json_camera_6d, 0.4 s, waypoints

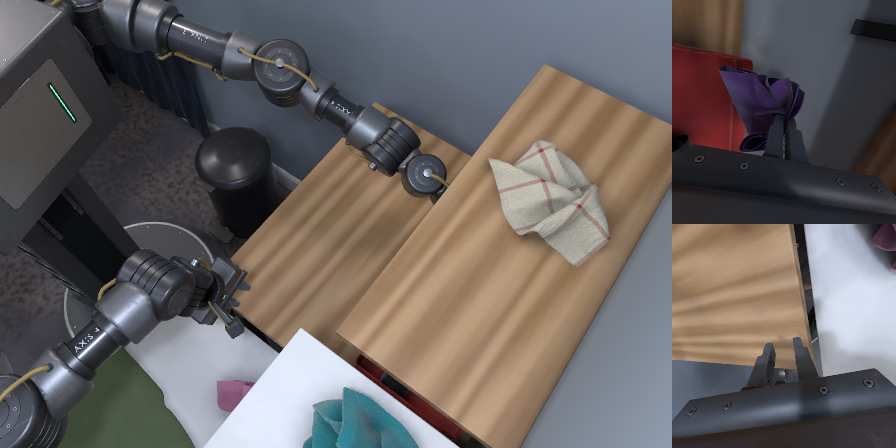R -185 132 1041, 25 18 95, -56 83 -1, 26. L 314 49 970, 77 64 -3, 21 -29 -93, 4. Base. Camera 1842, -3 -47 -88
{"right": {"position": [-0.185, 0.132, 1.041], "rotation": [0.791, 0.532, -0.303, -0.560, 0.828, -0.007], "gripper": 0.026}, "left": {"position": [0.314, 0.049, 0.970], "rotation": [0.606, -0.710, 0.359, 0.212, -0.291, -0.933], "gripper": 0.004}, "base": [0.000, 0.000, 0.000]}

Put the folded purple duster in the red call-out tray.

{"right": {"position": [-0.185, 0.132, 1.041], "rotation": [0.791, 0.532, -0.303, -0.560, 0.829, -0.007], "gripper": 0.026}, "left": {"position": [0.314, 0.060, 0.992], "rotation": [0.606, -0.711, 0.358, 0.243, -0.263, -0.934], "gripper": 0.005}, "base": [0.000, 0.000, 0.000]}
